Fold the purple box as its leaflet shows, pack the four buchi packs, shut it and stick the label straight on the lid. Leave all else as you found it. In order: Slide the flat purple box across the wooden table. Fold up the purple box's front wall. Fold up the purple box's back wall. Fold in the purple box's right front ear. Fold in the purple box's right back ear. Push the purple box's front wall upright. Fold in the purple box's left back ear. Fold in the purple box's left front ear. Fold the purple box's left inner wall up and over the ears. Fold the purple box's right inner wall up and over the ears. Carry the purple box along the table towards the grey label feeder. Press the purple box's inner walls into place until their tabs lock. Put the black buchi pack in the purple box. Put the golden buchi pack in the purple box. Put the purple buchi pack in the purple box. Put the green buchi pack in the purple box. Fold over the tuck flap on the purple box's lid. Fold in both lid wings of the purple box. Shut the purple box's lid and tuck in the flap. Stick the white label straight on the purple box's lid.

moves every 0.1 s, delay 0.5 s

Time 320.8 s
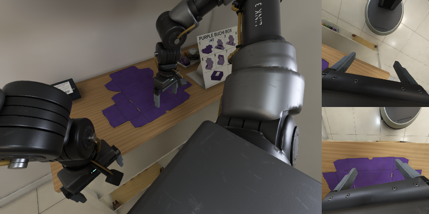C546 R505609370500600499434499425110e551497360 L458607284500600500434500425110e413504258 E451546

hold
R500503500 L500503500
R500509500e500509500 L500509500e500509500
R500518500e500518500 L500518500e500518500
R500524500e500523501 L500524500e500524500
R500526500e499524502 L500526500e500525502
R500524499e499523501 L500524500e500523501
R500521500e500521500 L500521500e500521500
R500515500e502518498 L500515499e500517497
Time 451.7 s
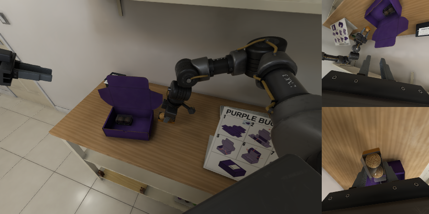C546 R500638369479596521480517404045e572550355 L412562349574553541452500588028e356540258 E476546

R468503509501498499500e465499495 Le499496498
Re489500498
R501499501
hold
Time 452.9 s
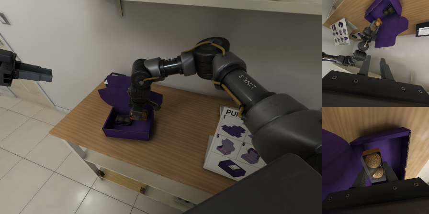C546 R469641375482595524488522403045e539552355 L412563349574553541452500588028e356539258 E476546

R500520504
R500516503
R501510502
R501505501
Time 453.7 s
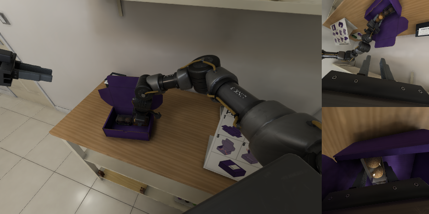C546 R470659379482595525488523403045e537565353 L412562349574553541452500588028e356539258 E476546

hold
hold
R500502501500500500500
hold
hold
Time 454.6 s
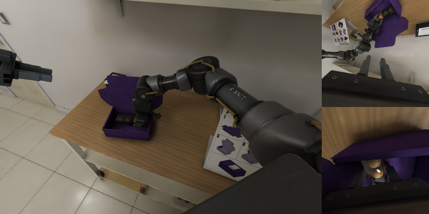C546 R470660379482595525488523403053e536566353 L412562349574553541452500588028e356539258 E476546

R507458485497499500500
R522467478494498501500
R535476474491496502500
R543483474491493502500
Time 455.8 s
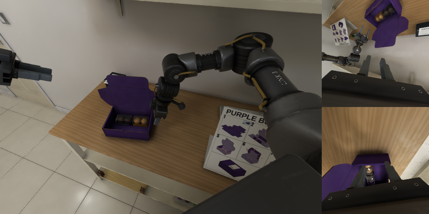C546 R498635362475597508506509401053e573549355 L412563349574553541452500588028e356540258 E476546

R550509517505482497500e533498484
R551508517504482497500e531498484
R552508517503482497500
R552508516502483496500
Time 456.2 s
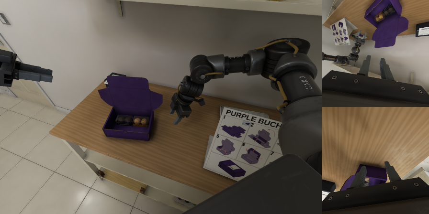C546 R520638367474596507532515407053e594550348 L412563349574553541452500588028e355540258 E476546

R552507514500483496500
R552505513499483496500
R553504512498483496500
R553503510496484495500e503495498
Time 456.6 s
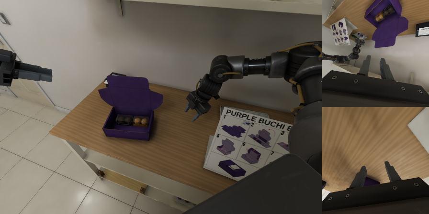C546 R539640373476597506553518417053e604550343 L412562349574553541452500588028e356540258 E476546

R554503508495484495500e498494501
R554502508494484496500e493496504
R554501507493484496500e488498508
R555500506492484496500e482499513
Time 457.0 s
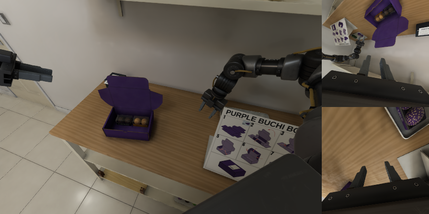C546 R564643380481598499575514436053e614550337 L412563349574553541452500588028e355540258 E476546

R542500504494487496500
R520500502
hold
hold
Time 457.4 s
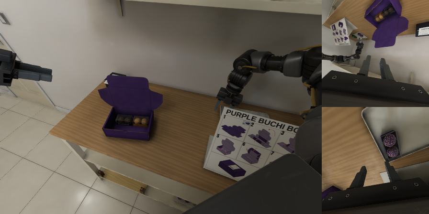C546 R584644382487598489587506451053e613548338 L412562349574553541452500588028e355539258 E476546

hold
R500500500
R500507498500500500510
R499518495
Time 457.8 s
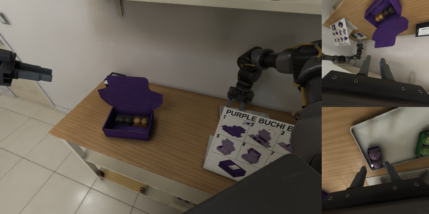C546 R598644384493598481593500464053e607548341 L412562349574553541452500588028e355539258 E476546

R498525493e503518500
R498525494
R499523495
R499522495
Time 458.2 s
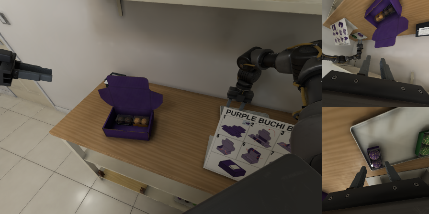C546 R598645384493598481593500464053e607548341 L412562349574553541452500588028e356539258 E476546

R499517496
hold
hold
hold
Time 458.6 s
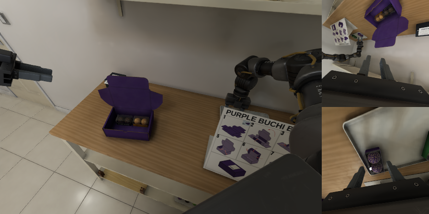C546 R597656381493598481593500464063e607555341 L412563349574553541452500588028e355540258 E476546

R500500500
R500500500500500500480
hold
hold
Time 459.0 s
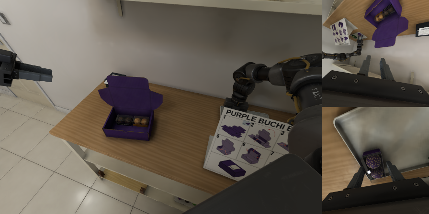C546 R597660380493598481593500464063e607558341 L412563349574553541452500588028e355540258 E476546

hold
hold
hold
R500500500500500500497
hold
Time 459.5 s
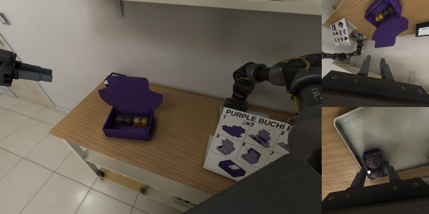C546 R597660380493598481593500464046e607558341 L412563349574553541452500588028e355540258 E476546

hold
R500483500
R499467500
R493462498500501500500
R484468496500503500500
R469481493500507500500
R453491491499510501500
R446497490499512501500
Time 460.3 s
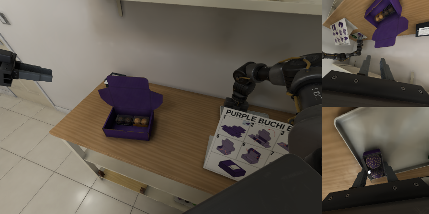C546 R597658380493598481593500464045e608556341 L412563349574553541452500588028e355540257 E476546

R445498490500513500500e491500506
R445497488500513500500e489499508
R445495487500513501500e487500507
R446495486500514501500e487501509
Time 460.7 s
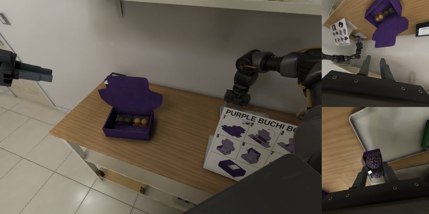C546 R588645378491598482591500458045e611550339 L412562349574553541452500588028e355540258 E476546

R447495485500515500500
R447495485500516500500
R447494484500517501500
R447493484500518501500
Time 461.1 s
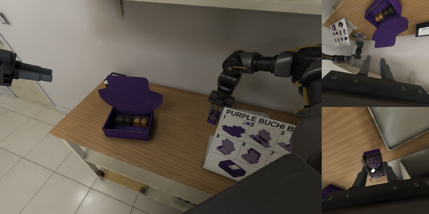C546 R565644374488598483581500442045e607550342 L412563349574553541452500588028e355539258 E476546

R448492485499518500500
R447493487499518500500e466498514
R445494490500518500500
R445496494500517500500
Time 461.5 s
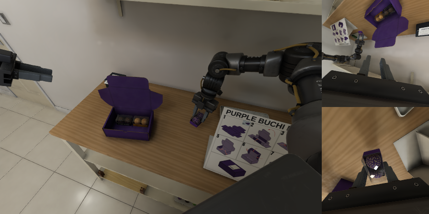C546 R542641368485598487566500425045e599551346 L412563349574553541452500588028e355540258 E476546

R445497496500516500500
R445498499500515501500
R445499501500514501500
R446500504500513500500
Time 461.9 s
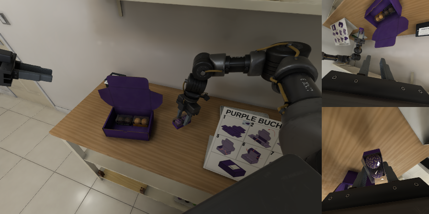C546 R520639362482598491544500410045e585551352 L412562349574553541452500588028e355539258 E476546

R445501505500512500500e446501501
R445501506501511500500
R446502507501510500500
R446502507501510501500
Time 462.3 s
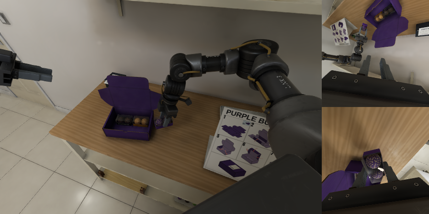C546 R496638361480598495523500403045e565553356 L412562349574553541452500588028e356539258 E476546

R445503508500510501500
R446503508500510500500
R450502508501509500500
R468501505501506501500
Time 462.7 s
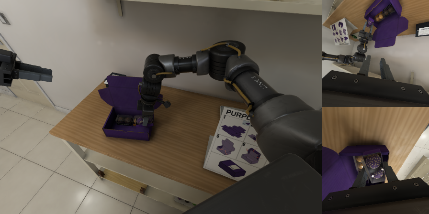C546 R476638363480598498507499400045e548554356 L412563349574553541452500588028e356540258 E476546

hold
hold
hold
R501499501
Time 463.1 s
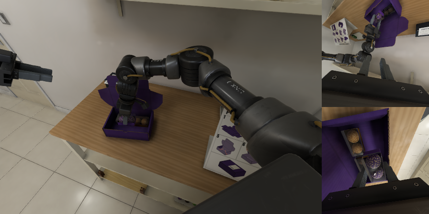C546 R450640367480598501491499400045e517557348 L412563349574553541452500588028e355540258 E476546

hold
R499507500
R500520499
R501530499
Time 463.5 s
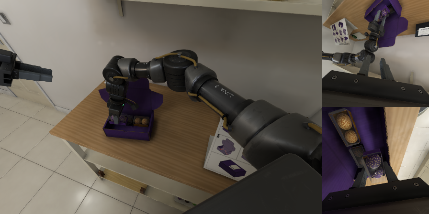C546 R445640368479598502487500401045e515557347 L412563349574553541452500588028e355540258 E476546

R501531500
R501528500
R500525500
R500521500
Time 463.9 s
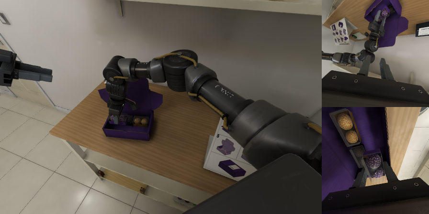C546 R445642368479598502487500401045e515559347 L412563349574553541452500588028e356540258 E476546

R500517499e494507497
R500510500e496503498
R501504500
hold
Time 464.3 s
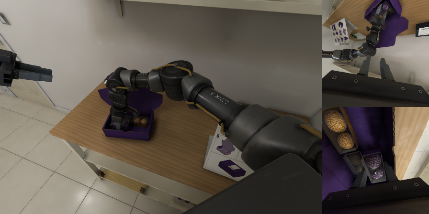C546 R445655367479598502487499401045e512567344 L412563349574553541452500588028e355540258 E476546

hold
hold
R501502500500500500508
hold
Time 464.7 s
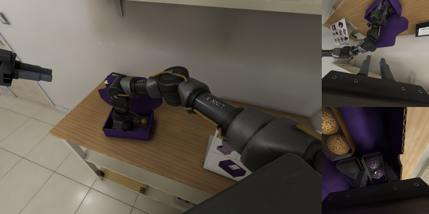C546 R444660368479598502488500401045e511569343 L412562349574553541452500588028e356539258 E476546

hold
hold
hold
hold
R500492500
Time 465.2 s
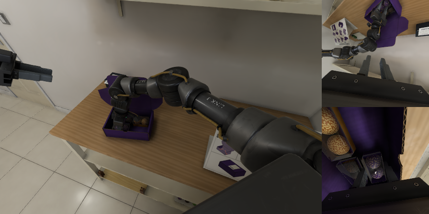C546 R444660368479598502488500401046e511569343 L412562349574553541452500588028e355540258 E476546

R500479500
R501465500
R503455499
R514460496
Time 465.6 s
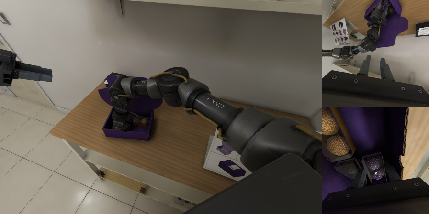C546 R445661367479598502488500401053e511570343 L412562349574553541452500588028e356539258 E476546

R532474491499498499500
R548488488498497499500
R554494488497497499500e554495517
R556496489497496499500e555495513
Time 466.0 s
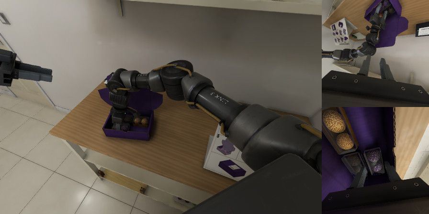C546 R445648367479598503487500401053e515562346 L412563349574553541452500588028e356539258 E476546

R556496490498496500500e557496510
R556497492498495500500e557497506
R556497495499494499500
R557498500500493499500
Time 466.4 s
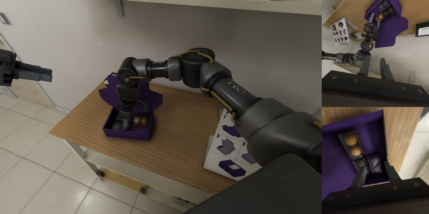C546 R462640363480598500490498400053e534557354 L412562349574553541452500588028e356539258 E476546

R556499504500493500500
R556499508501492500500
R555499512503490500500
R554500515504489500500e547493489
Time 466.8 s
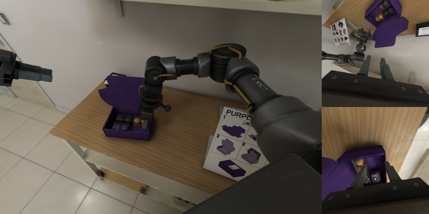C546 R485639360480598498497497400053e558556356 L412563349574553541452500588028e356540258 E476546

R553501518505489499500
R552502520506488499500
R551502522507486499500
R552504522508485499500
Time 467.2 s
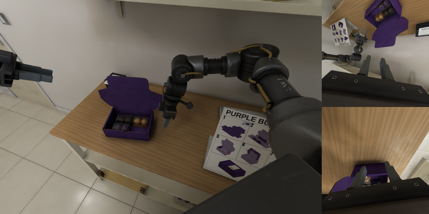C546 R506638362480598497508499400053e575555354 L412563349574553541452500588028e355540258 E476546

R552505521509484498500
R553506518510483498500e535498479
R554506515511482497500e535497476
R554505511510482496500
